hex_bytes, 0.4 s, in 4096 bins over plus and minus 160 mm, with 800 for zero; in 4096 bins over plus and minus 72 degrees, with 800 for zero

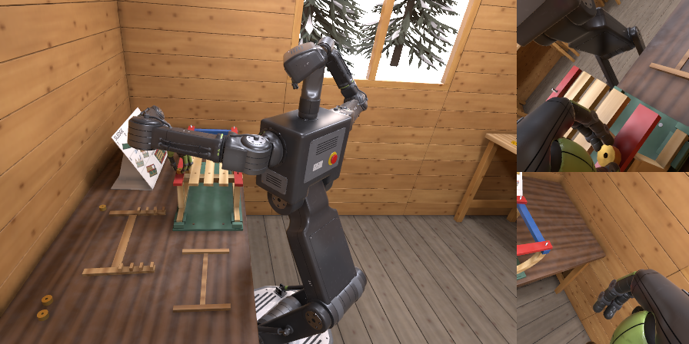R 220 353 1487, 0 100 0, -58 0 81, 34, tips 15 22 125, 24 71 126, 6 72 126, -10 40 66, -22 39 60. L -268 611 1094, 0 100 3, -96 -1 27, 18, tips 16 -30 124, 24 -63 125, 6 -64 125, -10 -43 56, -22 -42 51. Base. Camera 831, 4 48 87, 100 -7 0

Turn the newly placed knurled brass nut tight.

7F77FF801800800800A3B8008008008008008008008008008008008008008008007E881280180E7F9CFBD3B8198908298097CC80C8027A2822800800800800800800800800800
